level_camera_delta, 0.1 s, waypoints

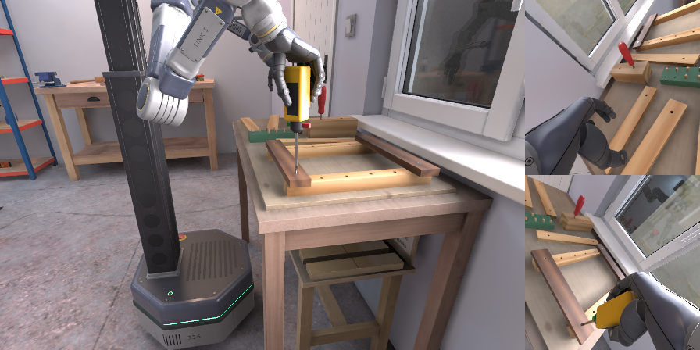R 67 78 606, 8 100 -2, 83 -5 55, 34, tips -2 16 121, 22 62 124, 5 69 124, -12 72 122, -27 65 109. L 74 127 1327, 0 100 0, -90 0 44, 60, tips 15 -9 125, 23 -84 126, 6 -84 125, -10 -40 66, -22 -39 59. Base. Camera 1065, -1 39 92, 100 2 0

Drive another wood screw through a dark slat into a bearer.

R500511499502499502486t517521499i499494498m500495499r500497499l500500500 L501500499501500500501t500500500i500500500m500500500r500500500l500500500 B500500500
